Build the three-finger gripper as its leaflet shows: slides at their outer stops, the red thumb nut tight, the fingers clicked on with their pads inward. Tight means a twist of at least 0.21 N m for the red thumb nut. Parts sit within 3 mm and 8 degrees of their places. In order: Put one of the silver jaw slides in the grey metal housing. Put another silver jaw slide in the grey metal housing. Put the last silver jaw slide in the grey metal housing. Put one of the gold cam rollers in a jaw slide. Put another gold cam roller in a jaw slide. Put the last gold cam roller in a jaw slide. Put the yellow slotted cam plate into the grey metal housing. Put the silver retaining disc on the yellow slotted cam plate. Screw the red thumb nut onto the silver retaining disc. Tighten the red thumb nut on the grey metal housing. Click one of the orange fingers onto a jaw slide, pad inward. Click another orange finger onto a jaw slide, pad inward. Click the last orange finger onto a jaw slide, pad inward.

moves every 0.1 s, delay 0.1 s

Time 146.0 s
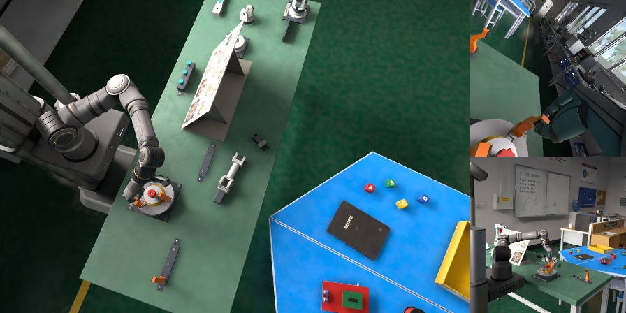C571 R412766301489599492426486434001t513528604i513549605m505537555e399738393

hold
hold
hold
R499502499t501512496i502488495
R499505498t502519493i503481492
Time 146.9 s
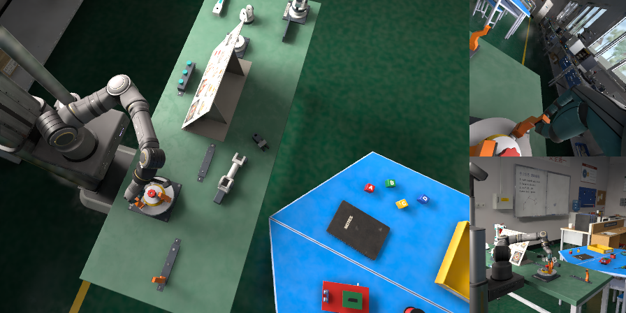C571 R412769301489599491426486434001t512529604i513548605m505538554e399739393

R499510499
hold
R499505498
R499501498e501504499
R499499498
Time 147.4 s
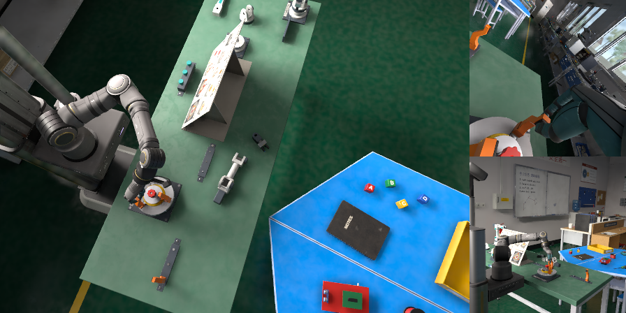C571 R412770301489599491426486434001t513529604i514548605m505538553e399739393

R499498498
R499498498500500500500
hold
hold
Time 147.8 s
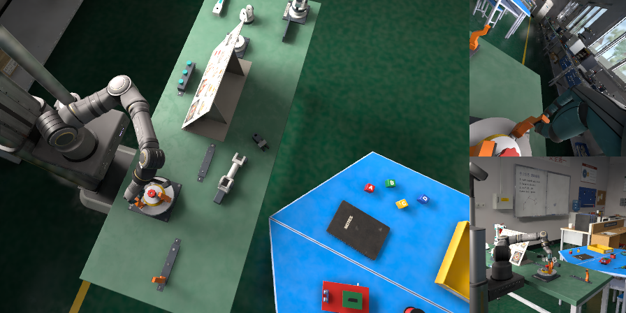C571 R412769301489599492426486434001t513529604i514547605m505538553e399740393

R499500499t502517494i502485494
R499501499t501506498i501495498
Rt500499500i500501500
Rt500499500i500501500
R500499499t500498500i500502500
R500496499t500498500i500502500
R500491499t500495500i500506500m500500501
R500487498500499500500t500493500i499508500m500501503
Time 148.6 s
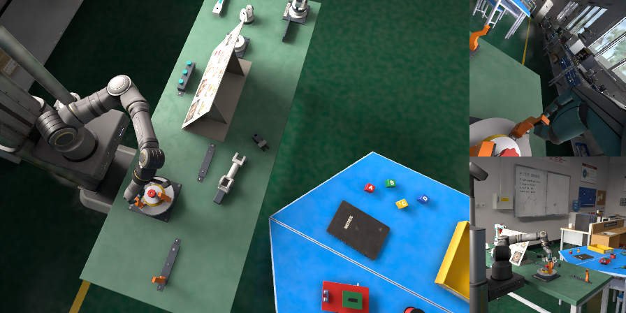C571 R411769301489599491426486434006t512525605i514550605m505538553e399740393

R501487495500492500500t500495500m500499505
R502488491500484500500m500500505
R503488486500478500500m500500505
R504488482500477500500m500500503
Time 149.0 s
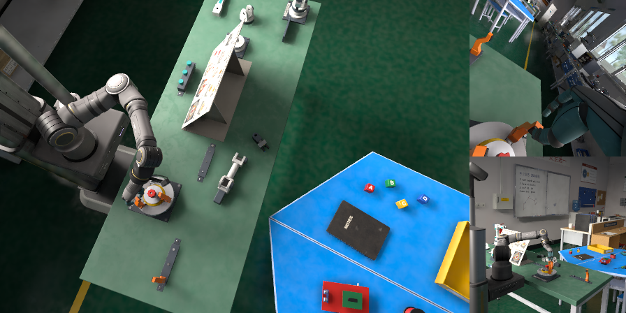C571 R412765300490599491431486429015t512520605i513557605m505538557e398737394

R506489476500476500500
R507492472500476500500m500500501e500483494
R507495469499476500500m500500501
R507497468499477500500
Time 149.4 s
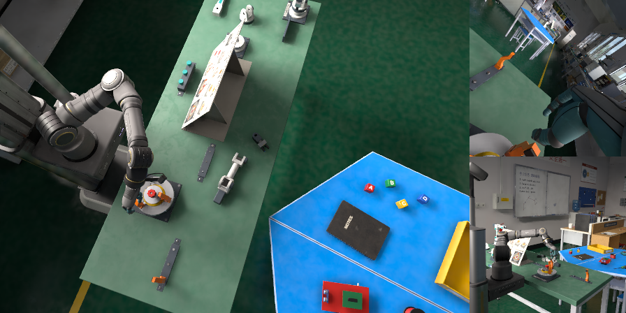C571 R414761292493599489454487412015t512519605i513558605m505538560e397731394

R508499467499477499500i500501500m500500501
R508501467500476499500
R508502467500476499500
R508503467500476500500m500499501
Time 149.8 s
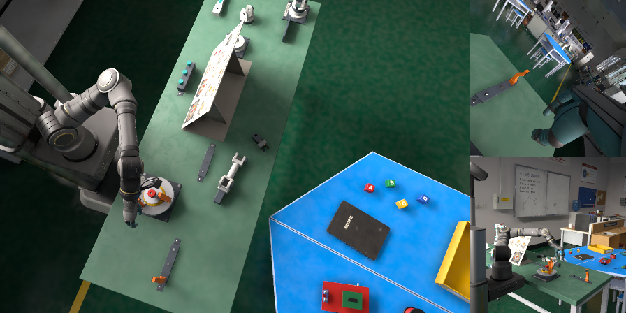C571 R417760281497599487481486403016t512519605i513559605m506538561e398722388

R508504467500476500500
R508505467500476499500
R508506467500476499500m500500501e485460457
R508506468500476499500
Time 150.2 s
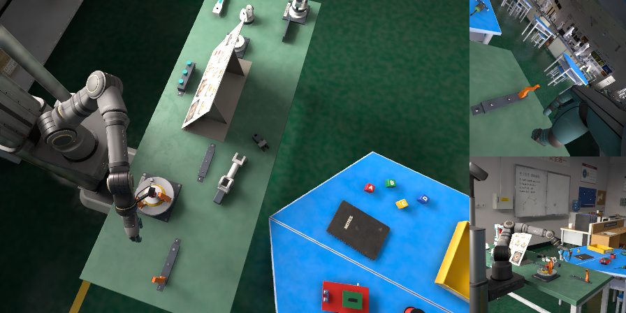C571 R419762270500599487509487401016t512519605i513559605m506537562e395709377

R508506468500476499500
R509505468500476499500
R509505467500476499500
R509505468500476499500
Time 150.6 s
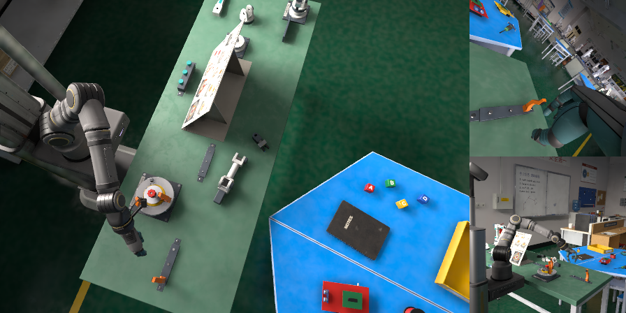C571 R422764259504599488537487408016t512519605i513559605m506537563e388697359

R509505467499476499500
R508505468499476498500e491507453
R508507469500476498500
R508508471501475499500
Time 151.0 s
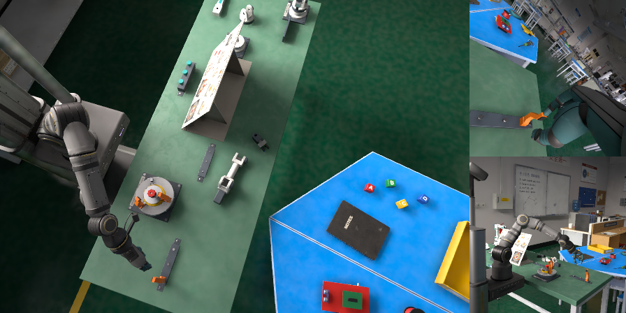C571 R425766248507599489561487422016t512519605i513559605m506537563e383695342

R507509474501475499500
R506509477500476499500
R505509482500476499500
R504509486500476499500
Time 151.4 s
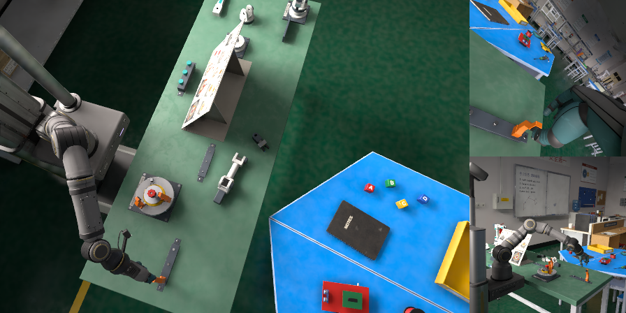C571 R427769238510599492581487443016t512519605i513559605m506537563e382702327

R503508490501479499500
R502507492501483499500
R501504495500489499500
hold
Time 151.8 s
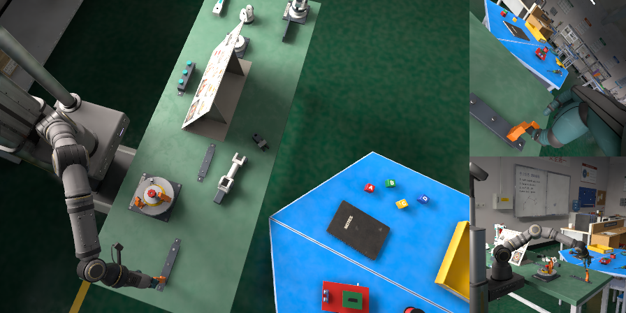C571 R429772234513599495593487465016t512519605i513559605m506537563e380710317

R500500500
hold
hold
hold
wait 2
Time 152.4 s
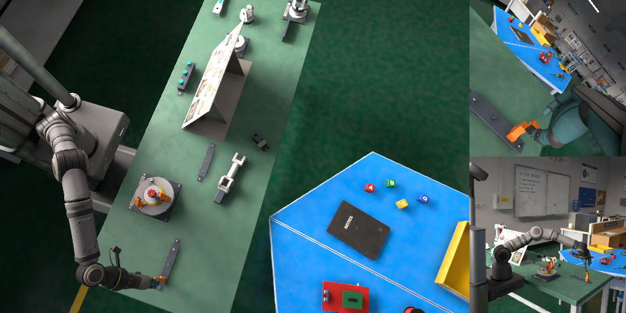C571 R429772234513599496594486470016t512519605i513559605m506537563e379712315

R501499501
hold
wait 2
R500509500t500503500i499498500
R500517499t501506500i500496500
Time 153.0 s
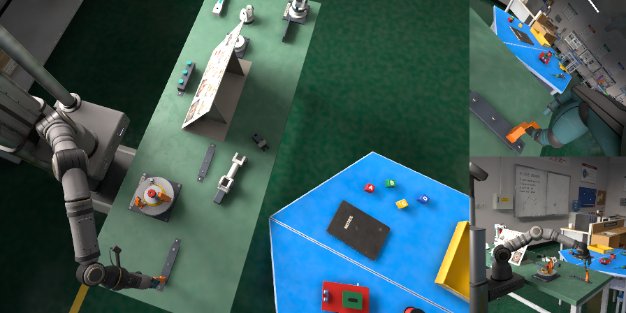C571 R429772234513599496594486470016t512519605i513559605m506537563e379712315

R500519499i500496500
R500514499t500505500i500496500
Rt500505500i500496500
R500503500t500504500i500496500
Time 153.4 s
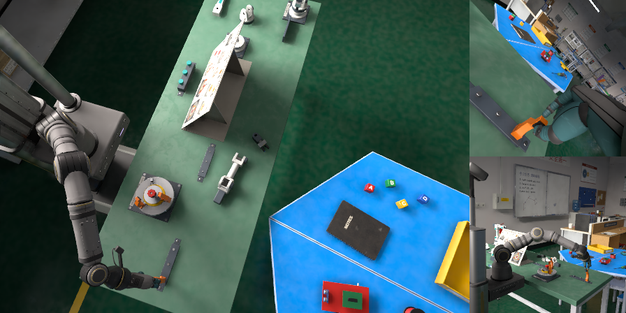C571 R429778234513599496594486470007t513525605i513555605m506537563e380714314

Rt500505500i500496500
Rt500505500i501496500
Rt500501500i501495500
R500498501t500503499i500497499m500500499
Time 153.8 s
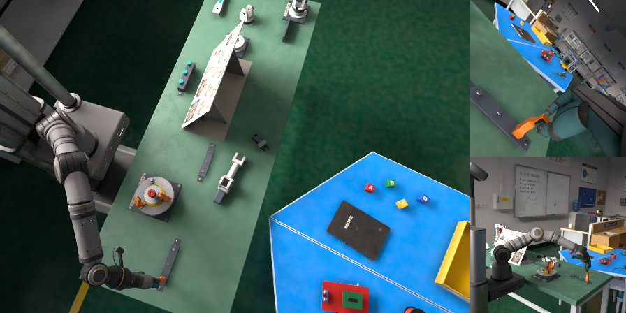C571 R429778234513599496594486470002t513529605i513552606m506537563e380714314

R500490501t501507497i501494497m500500497
R500481502500499500500i501495498
R498479512500492500500t501509497i501493498m500500497
R497483523500484500500m500500497
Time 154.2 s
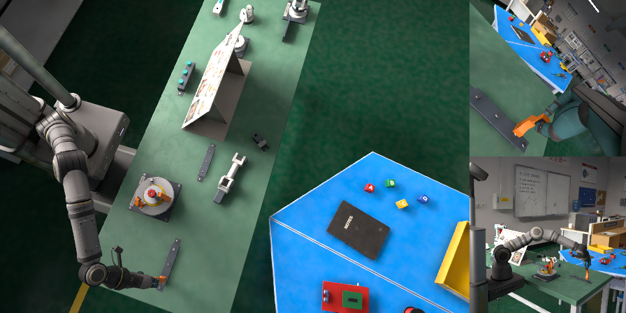C571 R429775234514599496594486470001t513530604i514551605m506537560e380713314

R496486533500478500500t500507498e498486509
R496487537501477500500m500500497
R495487538501476501500
R495487539501476501500
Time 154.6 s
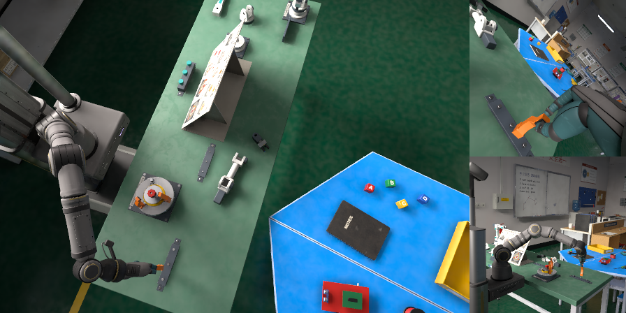C571 R428770245514599499599486494001t513530604i513550605m506537557e378708317

R495487539500476500500m500500498
R495487539500476500500
R495486539500476500500
R495486539501476501500
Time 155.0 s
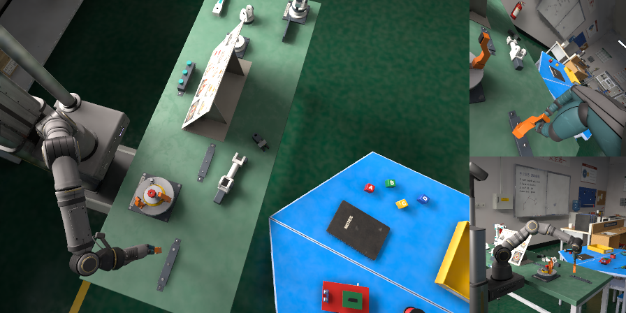C571 R426765259514599502597486522001t513530604i513550605m506537555e377702321

R496487539501476501500
R496487539501476500500
R496487539501476500500
R495487539501476500500
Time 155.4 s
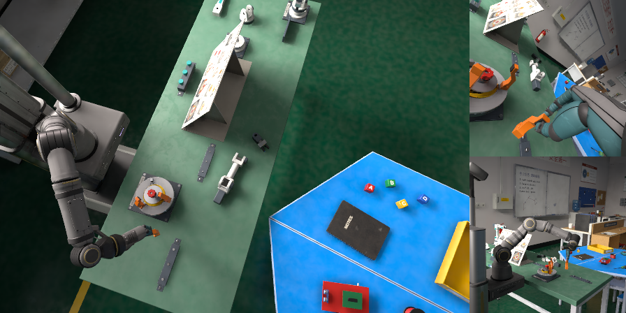C571 R424761272512599506587486548001t513530604i513550605m506537555e375698325

R496487539501476501500
R495487538500476501500
R496487539500476501500e500492515
R496488539500476500500
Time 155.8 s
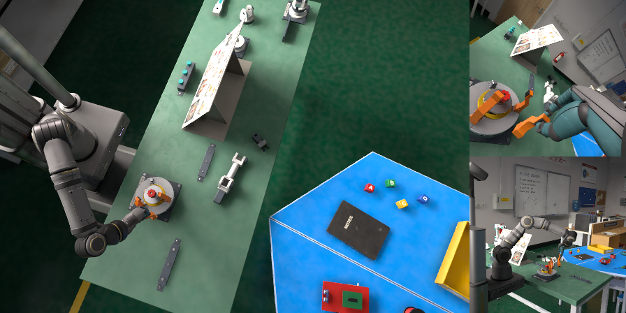C571 R422756286510599509570486570001t513530604i513550605m506537555e374694330

R496489540501476500500
R495491539501476500500
R495493540501476501500
R496496540500476501500
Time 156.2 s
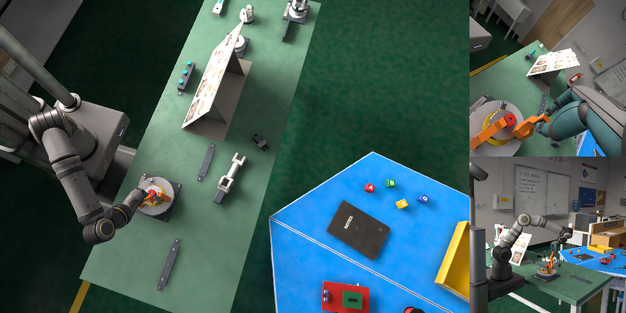C571 R421753300507599512547486587001t513530604i513550605m506537555e373691336

R496502540500476501500
R496508538501476500500
R496514531501476500500
R497519524501477500500
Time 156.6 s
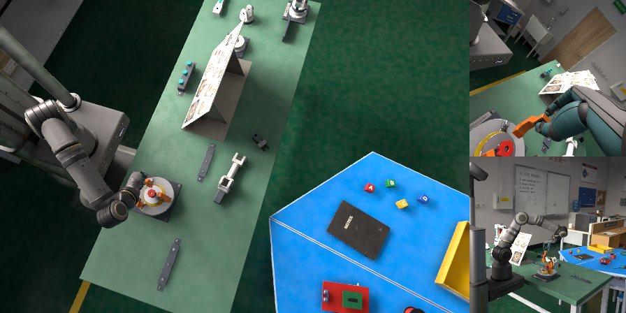C571 R419754313503599513520486597001t513530604i513550605m506537555e371688341

R499521516500477500500
R499520511500477500500t502508498
R500515507500479500500
R500511505500483501500
